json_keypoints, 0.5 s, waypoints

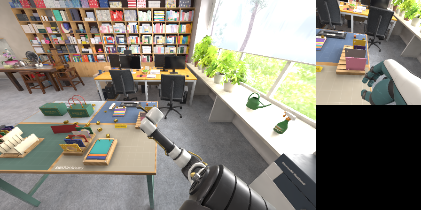R 491 -420 203, 38 19 -90, 38 -92 -3, 13, tips 15 33 124, 24 61 126, 6 61 125, -10 40 66, -21 39 59. Base. Head -46 32. Camera 54 -68 712, 59 -60 -54, -72 -70 0
{"arm": {"points": [444.8, -441.8, 311.7, 484.5, -404.5, 203.5, 497.0, -434.7, 202.7], "thumb": [15.2, 32.9, 124.5], "index": [24.2, 60.7, 125.7], "middle": [6.0, 60.6, 125.4], "ring": [-9.6, 39.7, 66.3], "little": [-21.1, 39.0, 59.4]}, "base": [0.0, 0.0, 0.000], "head": [-0.798, 0.564]}

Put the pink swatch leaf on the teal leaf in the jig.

{"arm": {"points": [444.4, -442.1, 311.8, 484.0, -404.5, 203.6, 496.7, -435.1, 202.7], "thumb": [15.1, 32.3, 124.4], "index": [24.1, 60.6, 125.7], "middle": [6.0, 61.1, 125.1], "ring": [-9.6, 39.7, 66.0], "little": [-20.9, 38.9, 59.4]}, "base": [-17.7, -103.8, 0.119], "head": [-0.796, 0.564]}
